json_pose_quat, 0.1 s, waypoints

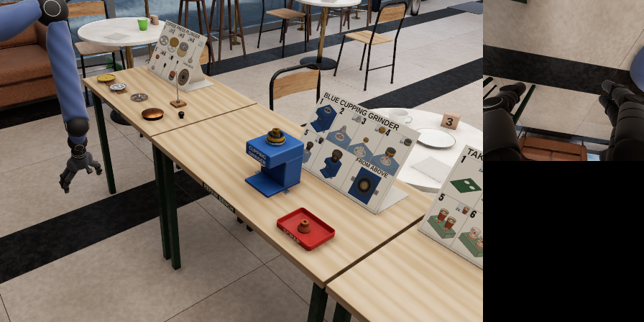R 165 -766 563, 36 6 -93, -34 94 -7, 140, tips 0 -82 177, 15 81 178, -15 81 178. Base. Camera -1567 -790 1683, 77 -34 -53, -39 -92 2
{"arm": {"position": [0.165, -0.766, 0.563], "rotation": [0.184, -0.177, 0.967, -0.005], "gripper": 0.140, "thumb": [0.000, -0.082, 0.177], "index": [0.015, 0.081, 0.178], "middle": [-0.015, 0.081, 0.178]}, "base": [0.000, 0.000, 0.000]}

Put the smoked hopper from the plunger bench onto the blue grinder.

{"arm": {"position": [0.165, -0.766, 0.523], "rotation": [0.185, -0.170, 0.968, -0.006], "thumb": [0.000, -0.083, 0.177]}, "base": [0.000, 0.001, 0.001]}
